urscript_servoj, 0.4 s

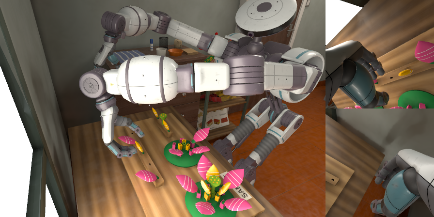R joints 152 48 -105 89 96 -83 41, 804 -275 244, -34 1 -94, 94 -3 -34, 40, tips 21 28 153, 33 88 154, 9 88 154. L joints 141 13 -115 52 106 -105 36, 845 121 147, -76 22 -61, -65 -25 72, 41, tips 21 -27 153, 34 -89 154, 9 -89 154. Torso joints 291. Base. Camera 1037 693 633, -40 -76 -50, -89 46 2
servoj([2.6552, 0.8417, -1.8389, 1.5565, 1.6751, -1.4406, 0.7218]) # right
rq_move(170) # right
set_thumb([0.021, 0.028, 0.153]) # right
set_index([0.033, 0.088, 0.154]) # right
set_middle([0.009, 0.088, 0.154]) # right
servoj([2.4614, 0.2273, -1.9998, 0.9120, 1.8538, -1.8272, 0.6272]) # left
rq_move(167) # left
set_thumb([0.021, -0.027, 0.153]) # left
set_index([0.034, -0.089, 0.154]) # left
set_middle([0.009, -0.089, 0.154]) # left
set_torso([0.291])
set_base([0.000, 0.000, 0.0000])

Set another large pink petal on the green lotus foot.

servoj([2.6579, 0.8419, -1.8374, 1.5573, 1.6758, -1.4420, 0.7226]) # right
rq_move(169) # right
set_thumb([0.022, 0.027, 0.153]) # right
servoj([2.4544, 0.0734, -1.9884, 0.8754, 1.7400, -1.6432, 0.4646]) # left
rq_move(166) # left
set_index([0.033, -0.088, 0.154]) # left
set_torso([0.290])
set_base([0.000, 0.000, 0.0005])
